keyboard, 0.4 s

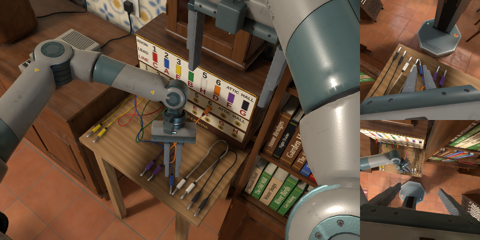R 93 367 374, 0 100 0, 80 0 -60, 128. L 0 858 458, -2 89 -45, -100 0 4, 20. Base. Camera 917, 2 79 61, 100 -3 0

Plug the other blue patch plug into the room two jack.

L> a1 f1
